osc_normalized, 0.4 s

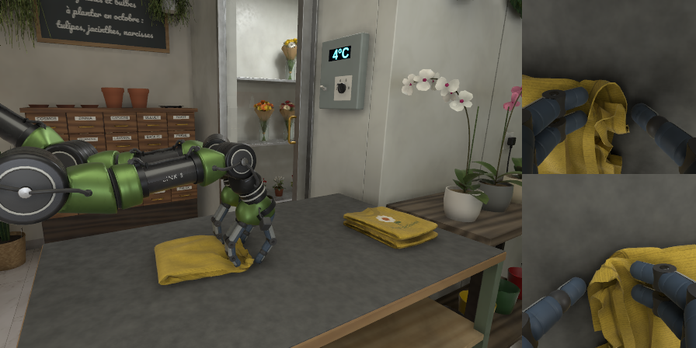R 754 -36 822, -16 4 -99, -99 -7 16, 39, tips 0 -29 146, 12 27 147, -12 27 147. L 747 84 822, -16 -6 -99, 99 4 -16, 38, tips 0 29 146, 12 -27 147, -12 -27 147. Base. Camera 571 -671 1166, 31 93 -22, 95 -32 1

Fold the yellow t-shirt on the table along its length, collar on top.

[-0.020, -0.003, -0.004, 0.000, 0.050, 0.000, 0.62, 0.000, 0.037, 0.004, 0.000, -0.043, 0.000, 0.000, -0.044, 0.000, -0.021, 0.003, 0.000, -0.002, 0.072, -0.001, 0.65, 0.000, -0.036, 0.000, 0.000, 0.042, 0.000, 0.000, 0.046, 0.001, 0.000, 0.000, 0.000]
